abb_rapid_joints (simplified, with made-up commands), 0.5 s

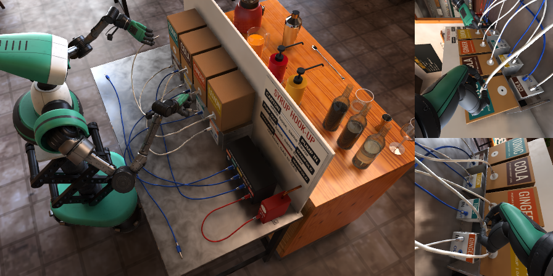R joints 49 42 -18 112 56 -75 -42, 594 -207 988, 56 -18 -81, 41 91 7, 2, tips 19 35 107, 18 59 108, 6 45 62, -10 43 56, -22 42 51. L joints 53 47 -12 118 69 -76 -58, 567 212 1082, 77 11 -63, -16 99 -2, 2, tips 17 -35 106, 19 -59 108, 6 -45 63, -11 -43 55, -22 -42 50. Torso joints 200. Base. Camera 295 -1120 2192, 22 51 -83, 92 -39 0
T_ROB_R: MoveAbsJ [48.9,42.0,-18.4,111.7,56.4,-75.0,-41.9], v10, fine, tool0;
T_ROB_R: g_MoveTo 2.4;
T_ROB_R: Set_thumb [18.8,34.6,107.2];
T_ROB_R: Set_index [18.2,58.8,108.0];
T_ROB_R: Set_middle [6.3,45.2,62.4];
T_ROB_R: Set_ring [-9.8,43.1,55.9];
T_ROB_R: Set_little [-22.2,42.2,50.8];
T_ROB_L: MoveAbsJ [52.5,47.1,-11.6,118.0,68.6,-75.9,-58.2], v10, fine, tool0;
T_ROB_L: g_MoveTo 2.3;
T_ROB_L: Set_thumb [17.1,-35.0,106.5];
T_ROB_L: Set_index [19.0,-59.3,107.7];
T_ROB_L: Set_middle [6.5,-45.3,62.8];
T_ROB_L: Set_ring [-10.6,-43.4,55.2];
T_ROB_L: Set_little [-22.0,-41.9,50.3];
Set_torso [200.4];
Set_base [0.0,0.0,0.0];

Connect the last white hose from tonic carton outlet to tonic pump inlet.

T_ROB_R: MoveAbsJ [41.7,42.1,-19.3,110.7,53.6,-67.4,-44.3], v150, fine, tool0;
T_ROB_R: g_MoveTo 0.0;
T_ROB_R: Set_thumb [18.9,45.6,101.2];
T_ROB_R: Set_index [20.2,47.8,101.0];
T_ROB_R: Set_middle [6.3,45.2,62.8];
T_ROB_R: Set_ring [-10.8,43.1,54.9];
T_ROB_R: Set_little [-22.2,42.2,49.8];
T_ROB_L: MoveAbsJ [54.5,44.1,-12.9,111.0,76.3,-75.7,-68.6], v60, fine, tool0;
T_ROB_L: g_MoveTo 0.0;
T_ROB_L: Set_thumb [20.1,-55.0,94.5];
T_ROB_L: Set_index [23.0,-40.3,93.7];
T_ROB_L: Set_middle [6.5,-44.6,62.6];
T_ROB_L: Set_ring [-10.9,-43.6,55.1];
T_ROB_L: Set_little [-21.4,-41.9,50.4];
Set_base [0.1,0.0,0.0];
